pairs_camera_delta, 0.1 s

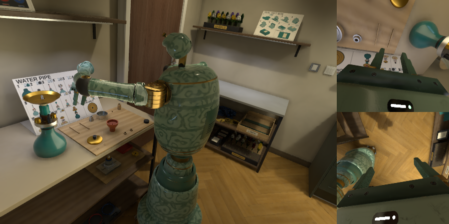R 254 -178 1654, -13 89 44, 54 -31 78, 110. L -535 -53 1154, -26 95 16, -40 4 -92, 46. Base. Camera 716, 13 -89 -44

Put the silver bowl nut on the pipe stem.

L: position x=+4 y=+12 z=+40 rotation rx=+5.7 ry=-5.8 rz=-4.9 | base forward=+0 left=+0 turn_left=+0.0
